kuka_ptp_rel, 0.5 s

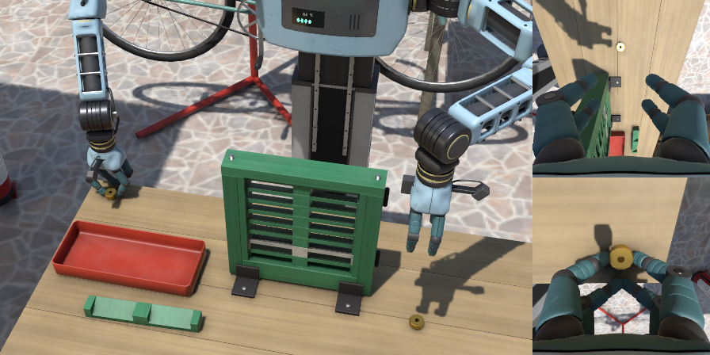R joints 75 89 -130 99 -103 37 -72, 270 -482 776, 0 0 -100, -1 -100 0, 23, tips 19 -20 131, 19 19 131, -19 7 127, -19 -5 127. L joints 88 49 -90 93 -92 89 44, 515 232 1037, 1 0 -100, 100 0 1, 58, tips 19 37 131, 19 -37 131, -19 -36 131, -19 36 131. Torso joints 782. Base. Camera 1393 150 1987, -70 -16 -69, -21 98 -2

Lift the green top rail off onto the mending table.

R: GRIP(7.9)
L: PTP_REL {A1 5.24, A2 -12.88, A3 4.05, A4 2.83, A5 5.34, A6 6.30, A7 16.45}
L: GRIP(57.9)
